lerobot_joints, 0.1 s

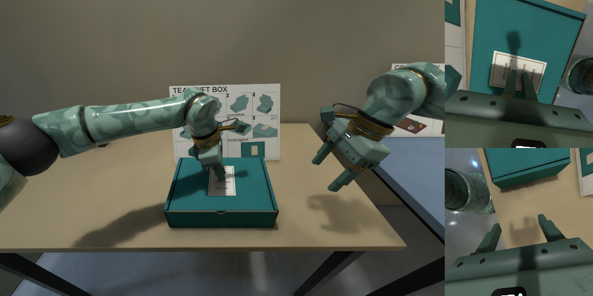R joints 126 59 -107 107 -96 94 -73, 496 -253 168, 1 26 -96, 100 0 1, 77. L joints 106 18 -92 85 -108 90 -50, 546 2 109, 0 -25 -97, -100 0 0, 12. Torso joints 224. Base. Head 0 38. Camera 203 0 471, 79 0 -61, 0 -100 0
{"right_j1.pos": 125.9, "right_j2.pos": 59.4, "right_j3.pos": -106.5, "right_j4.pos": 107.3, "right_j5.pos": -95.9, "right_j6.pos": 93.8, "right_j7.pos": -73.2, "right_grip.pos": 70, "left_j1.pos": 105.6, "left_j2.pos": 17.9, "left_j3.pos": -91.7, "left_j4.pos": 85.1, "left_j5.pos": -108.5, "left_j6.pos": 90.2, "left_j7.pos": -50.4, "left_grip.pos": 11, "t1.pos": 224.4, "forward.pos": 0.0, "left.pos": 0.0, "turn_left.pos": 0.0, "pan.pos": 0.0, "tilt.pos": 37.8}

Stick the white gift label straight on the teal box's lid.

{"right_j1.pos": 125.9, "right_j2.pos": 59.4, "right_j3.pos": -106.5, "right_j4.pos": 107.2, "right_j5.pos": -95.9, "right_j6.pos": 93.8, "right_j7.pos": -73.2, "right_grip.pos": 70, "left_j1.pos": 105.8, "left_j2.pos": 17.8, "left_j3.pos": -91.6, "left_j4.pos": 85.1, "left_j5.pos": -108.3, "left_j6.pos": 90.5, "left_j7.pos": -50.4, "left_grip.pos": 47, "t1.pos": 224.5, "forward.pos": 0.0, "left.pos": 0.0, "turn_left.pos": 0.0, "pan.pos": -0.1, "tilt.pos": 37.8}
